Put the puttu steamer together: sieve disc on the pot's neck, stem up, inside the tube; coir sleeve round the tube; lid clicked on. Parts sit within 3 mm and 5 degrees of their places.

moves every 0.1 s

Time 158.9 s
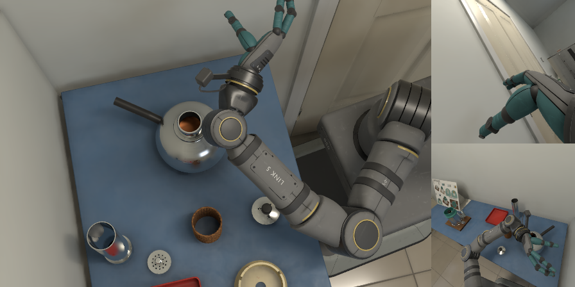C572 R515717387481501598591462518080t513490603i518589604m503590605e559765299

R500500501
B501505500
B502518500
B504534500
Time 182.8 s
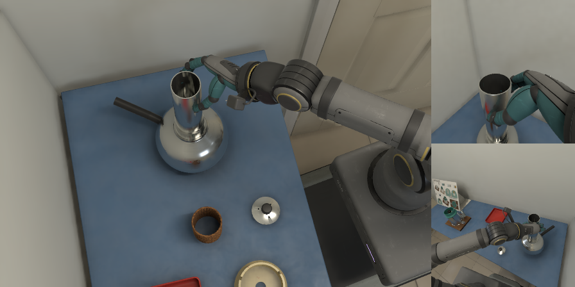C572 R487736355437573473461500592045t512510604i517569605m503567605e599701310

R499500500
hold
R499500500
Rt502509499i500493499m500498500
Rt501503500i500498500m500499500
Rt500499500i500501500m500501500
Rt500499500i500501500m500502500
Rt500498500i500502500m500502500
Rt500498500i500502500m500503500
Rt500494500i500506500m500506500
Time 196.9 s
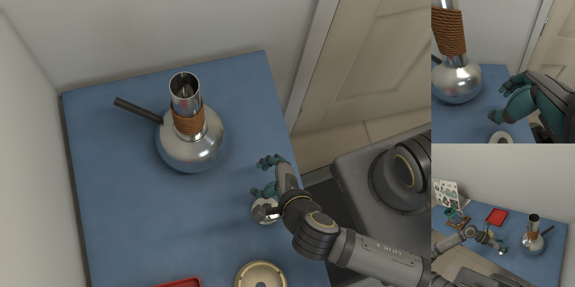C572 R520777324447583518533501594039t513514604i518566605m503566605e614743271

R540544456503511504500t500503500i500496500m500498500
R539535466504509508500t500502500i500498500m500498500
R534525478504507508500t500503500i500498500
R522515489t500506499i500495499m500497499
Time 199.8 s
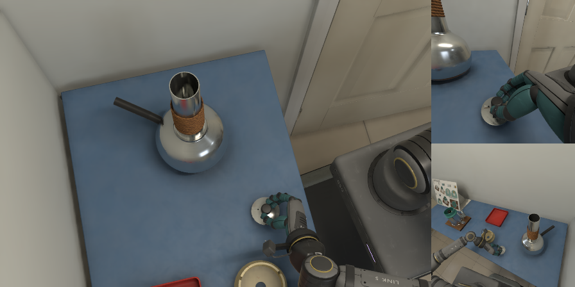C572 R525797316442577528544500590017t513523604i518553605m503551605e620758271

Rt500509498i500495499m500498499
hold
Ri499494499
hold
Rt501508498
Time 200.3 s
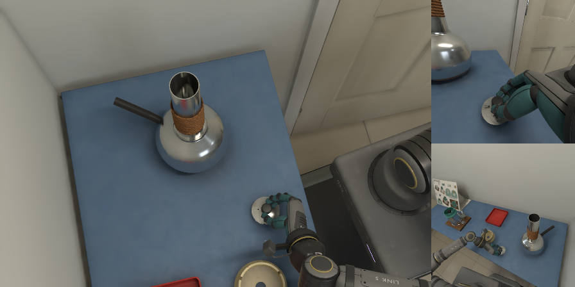C572 R525797316442577528544500590016t512524604i518553606m503552605e620758271

hold
Ri500493498
R499498501t501509498
R499487501500498500500
R498472502500496500500
R496454503500493500500m501497499
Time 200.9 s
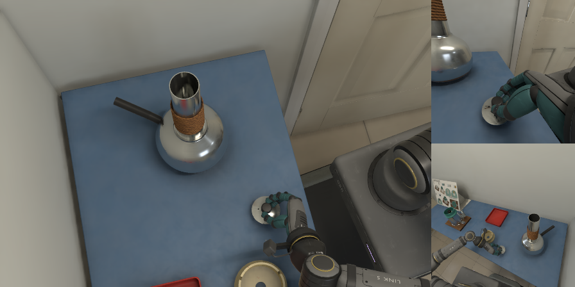C572 R525794316442577527542500591016t512524604i518553606m503552605e621757271

R493440506500491500500t502510498
R488432509500490500500
R484429513501489500500t502510497i499492497m500497499
R478429517501489500500
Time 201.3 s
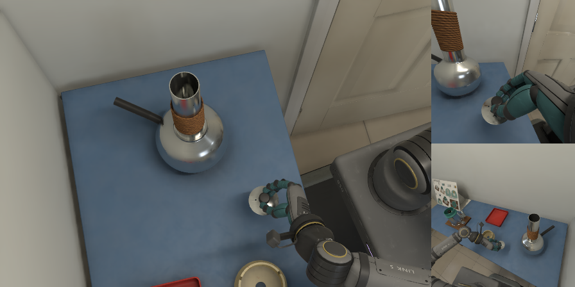C572 R522774318440577520533501595015t513524604i518553606m504552605e621748272

R474430520501489500500
R471431524501489500500
R470433526501489501500
R471433530501488501500
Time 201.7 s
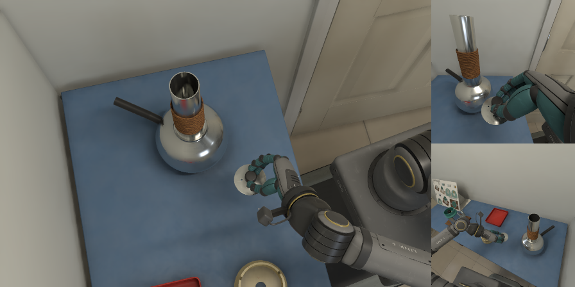C572 R514753324438578513521500598015t513524604i518553605m503551605e613737274

R474434532500488501500
R478434536500488501500
R482435539500489501500e482456529
R487437544501489501500e486458533
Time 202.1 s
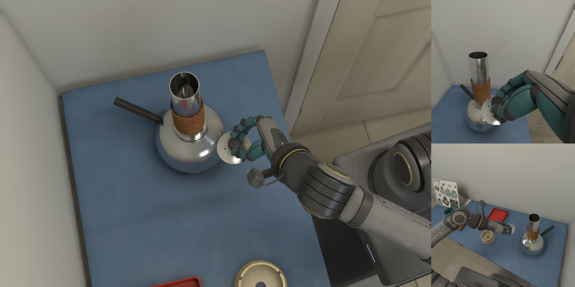C572 R507732333437577505508500600015t513524604i518553605m503551605e606723280

R490439547501489501500e488459537
R488444550501488501500
R482451550500488501500
R477466542500490501500
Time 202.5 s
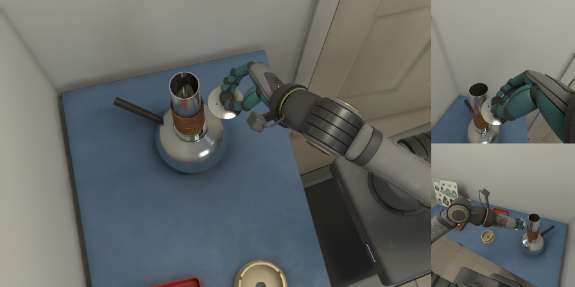C572 R503714348437577497495500600015t513524604i518553605m503551605e602710293

R475481532500493501500
R481492518
R488497509
R495498503500499501500
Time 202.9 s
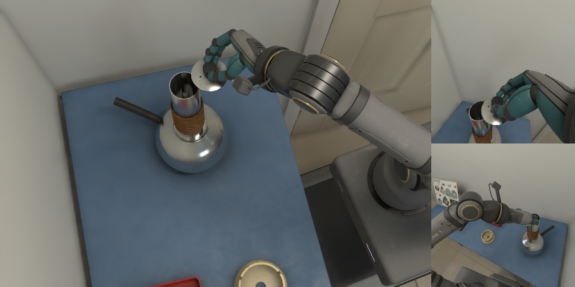C572 R497710355436577493489500599015t513524604i518553605m503551605e597704301

R498499501500499500500
hold
hold
R488503499
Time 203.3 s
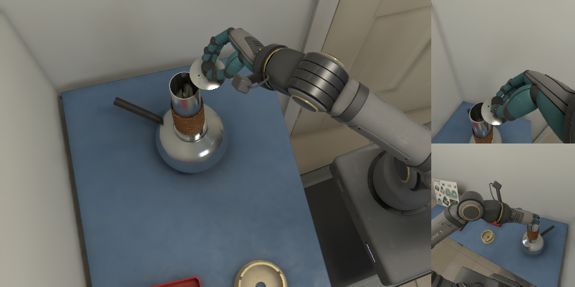C572 R496709356436577493489500599015t513524604i518553605m503551605e596704301

R478505497501500499500
R472508497
R473509497501500499500
R480511498e489498507
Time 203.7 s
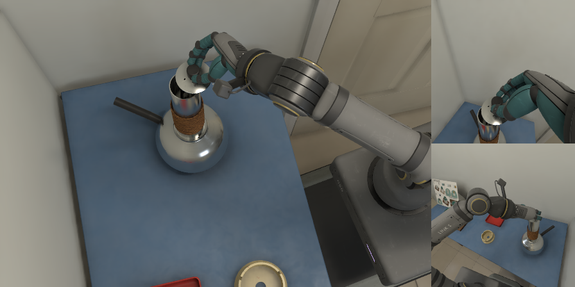C572 R489711355437578493489499599015t513524604i518553605m503551605e592703303

R486513499
R492513499
R496513500
R498512500
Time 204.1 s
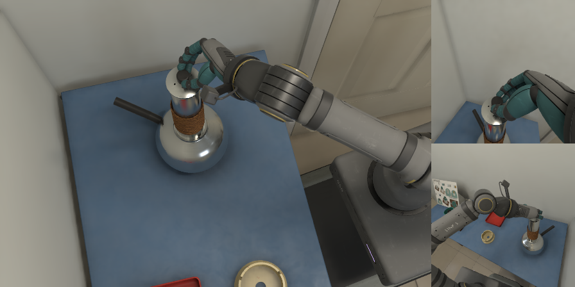C572 R486715354437578493489499599015t513524604i518553605m503551605e590703304

R499511500
R499511500
R498512500
R498512500
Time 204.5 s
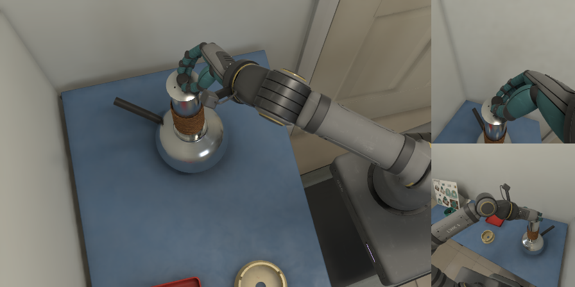C572 R486718354437577494488499599015t513524604i518553605m503551605e591704303

R497513500500500499500
R497512500
Rt498510498m500499500
Rt499511498m500498500
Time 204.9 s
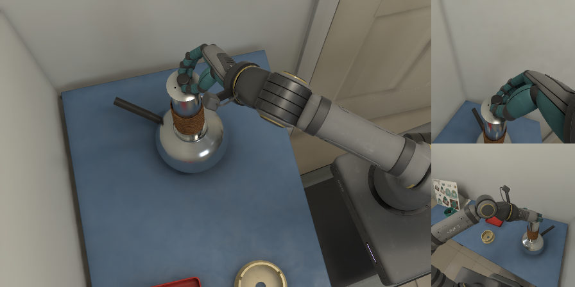C572 R486720354437577494488498599015t515524604i518553605m504551604e591704302

hold
hold
R498505500
R499501500t499508498i500495499
Rt500503499i500498499m500499500
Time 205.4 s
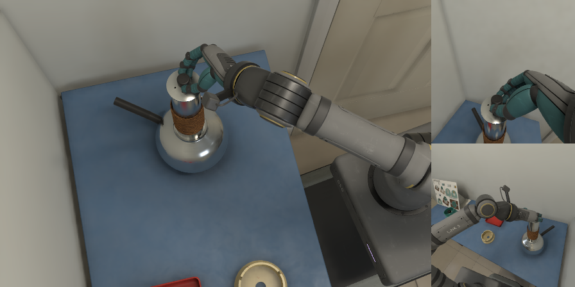C572 R486720354437578494488498599015t515524605i518553605m504551604e591704302

R499501501t500499500i500501500m500500499
Rt500498500m500501500
Rt500498500i500502500m500502500
Rt500498500i500502500m500503500
Rt500496500i500505500m500507501
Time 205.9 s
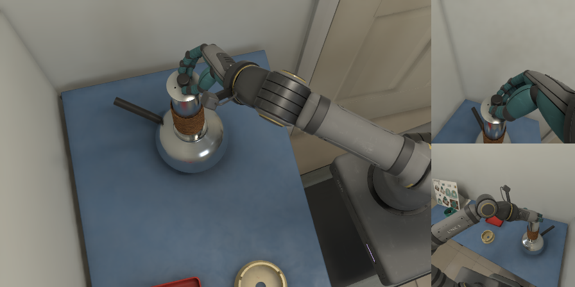C572 R486720354438578494488499599021t515521605i518555605m504552603e591704302

R499500500t499497500m500509501
Ri500504500m499508502
Rt498500500m499504501
R500499500t499498500i500503500m499503501
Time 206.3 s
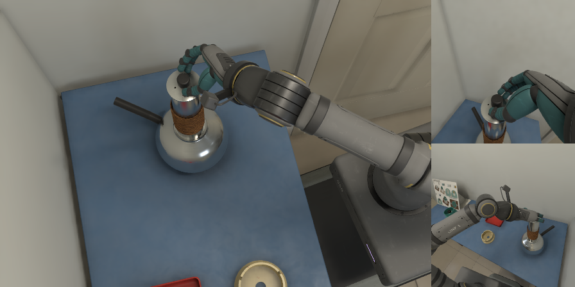C572 R486720354438578494488499599029t513518605i518560605m504561605e591704302

R505494501t499493500i500508500m500507500
R513487502t500498500i500502500m500502500
R525479504t500494500i500506500m500506500
R535475505t500494500i500506500m500506500
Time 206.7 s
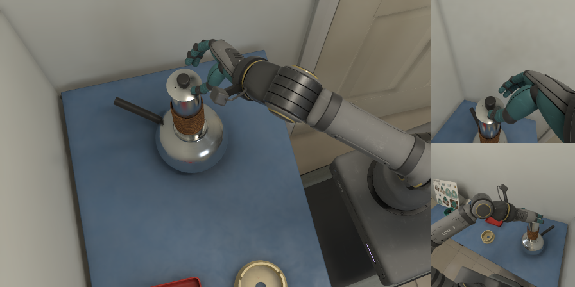C572 R491716355438578494488499599040t513513605i518565605m503566605e593704302

R542476506
R544480505
R538486505
R529490503e518504495
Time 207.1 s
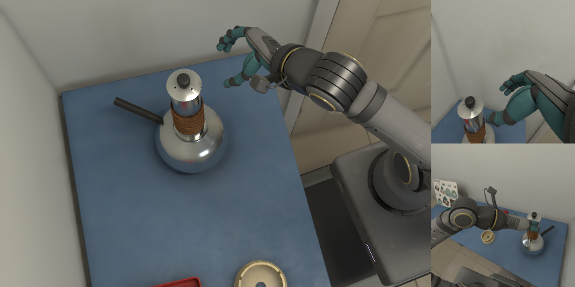C572 R504709356437578494488499599049t513509605i518570605m503571605e600706299

R517495503
hold
hold
R500500500
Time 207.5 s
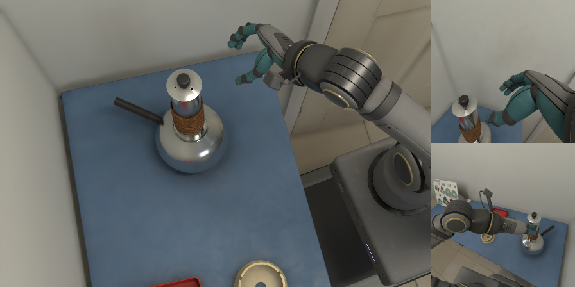C572 R507709357438578493488499599049t513509605i518570605m503571605e603706298

hold
hold
hold
hold
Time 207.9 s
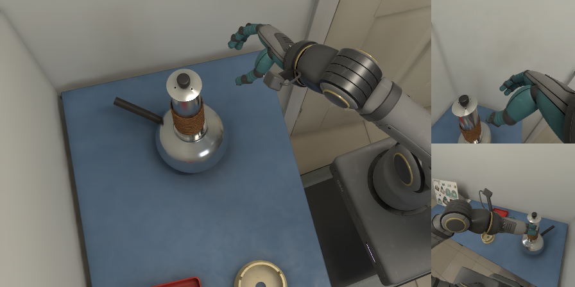C572 R507708357438578494488499599049t513509605i518570605m503571605e603706298

hold
hold
hold
hold
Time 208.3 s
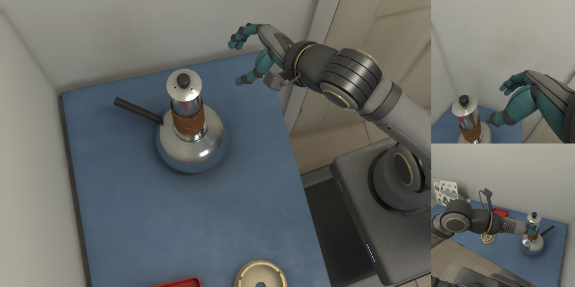C572 R507708357438578494488499599049t513509605i518570605m503571605e603706298

done
